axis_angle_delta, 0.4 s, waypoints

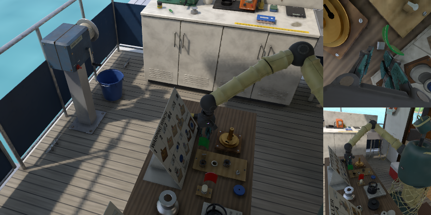R 750 -311 860, 0 0 -100, 89 46 0, 30. Camera 654 686 1960, 24 -70 -68, -95 -32 0

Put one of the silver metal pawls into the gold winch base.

position: 0.1 0.5 -1.3
